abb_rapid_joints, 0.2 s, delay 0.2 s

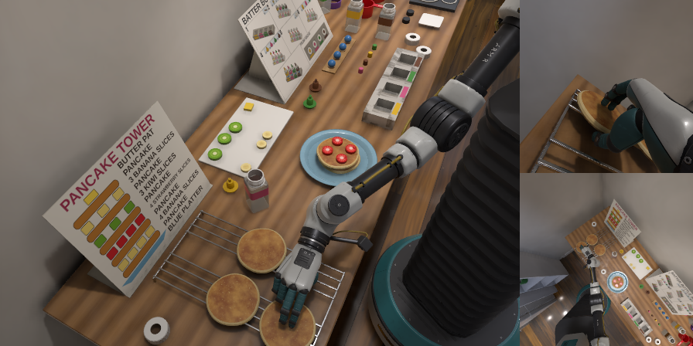R joints 40 -4 44 61 -30 -70, 701 -58 896, 49 30 -82, 70 43 57, 47, tips 15 16 124, 23 78 125, 6 78 126, -10 40 66, -21 39 60. Torso joints 455. Base. Camera 902 197 1760, -31 -55 -77, -85 53 -4
MoveAbsJ [40.1,-3.8,43.9,60.7,-30.3,-69.9], vmax, fine, tool0;
g_MoveTo 47.2;
Set_thumb [15.4,15.9,124.5];
Set_index [23.4,78.1,125.5];
Set_middle [6.0,78.1,125.7];
Set_ring [-9.6,40.4,66.1];
Set_little [-21.3,39.0,59.9];
Set_torso [455.1];
Set_base [0.0,0.0,0.0];

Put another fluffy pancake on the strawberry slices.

MoveAbsJ [39.6,-3.6,45.0,60.1,-30.7,-69.1], vmax, fine, tool0;
g_MoveTo 35.6;
Set_thumb [15.4,20.9,124.5];
Set_index [23.4,72.2,125.5];
Set_middle [5.9,70.9,125.8];
Set_little [-21.1,39.0,60.0];
Set_base [-0.2,0.0,0.0];
